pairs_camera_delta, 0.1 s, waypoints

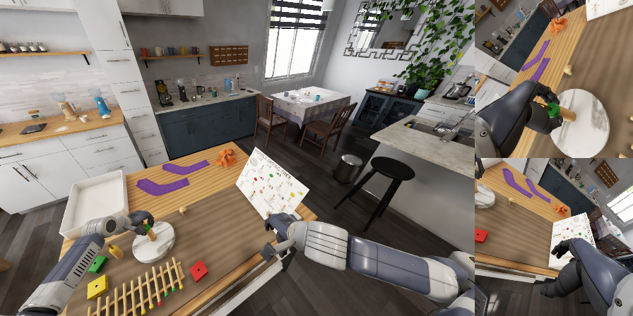R 122 261 506, 0 80 61, -26 -58 77, 70, tips 15 5 125, 24 90 126, 6 89 125, -10 40 66, -22 39 60. L -411 323 722, -1 80 61, -13 60 -79, 22, tips 16 -28 124, 24 -64 125, 7 -66 125, -10 -41 58, -21 -41 53. Base. Head 0 37. Camera 1706, 0 -80 -61

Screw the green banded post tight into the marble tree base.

R: position x=+1 y=+0 z=+1 rotation rx=+0.3 ry=+0.5 rz=+0.5 grip=-1 thumb thumb_x=+0 thumb_y=+1 thumb_z=+0 index index_x=+0 index_y=+0 index_z=-1 middle middle_x=+0 middle_y=+0 middle_z=+0 ring ring_x=+0 ring_y=+0 ring_z=+0 little little_x=+1 little_y=+0 little_z=+0 | L: position x=-1 y=+0 z=+1 rotation rx=-0.2 ry=+24.9 rz=+18.8 grip=-13 thumb thumb_x=+0 thumb_y=-14 thumb_z=-4 index index_x=-1 index_y=+5 index_z=-2 middle middle_x=+0 middle_y=+8 middle_z=-3 ring ring_x=-1 ring_y=-1 ring_z=-1 little little_x=+0 little_y=+0 little_z=-1 | base forward=+0 left=+0 turn_left=+0.0 | head pan=+0.8 tilt=+0.3
